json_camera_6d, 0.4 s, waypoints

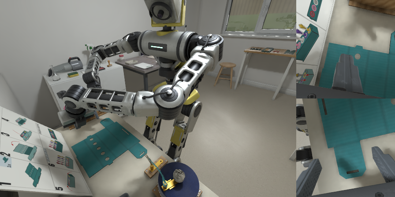R -241 82 766, 33 93 18, -73 37 -57, 84. L -301 117 585, -35 58 73, 73 -31 60, 0. Base. Camera 1294, -4 -86 -50
{"right": {"position": [-0.241, 0.082, 0.766], "rotation": [0.598, -0.057, -0.799, -0.730, 0.373, -0.573], "gripper": 0.084}, "left": {"position": [-0.301, 0.117, 0.585], "rotation": [-0.581, -0.749, 0.318, 0.734, -0.313, 0.603], "gripper": 0.000}, "base": [0.000, 0.000, 0.000]}

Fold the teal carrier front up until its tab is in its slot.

{"right": {"position": [-0.240, 0.120, 0.785], "rotation": [0.605, -0.052, -0.795, -0.724, 0.378, -0.576], "gripper": 0.076}, "left": {"position": [-0.302, 0.117, 0.584], "rotation": [-0.581, -0.749, 0.318, 0.733, -0.311, 0.605], "gripper": 0.000}, "base": [0.000, 0.000, 0.000]}
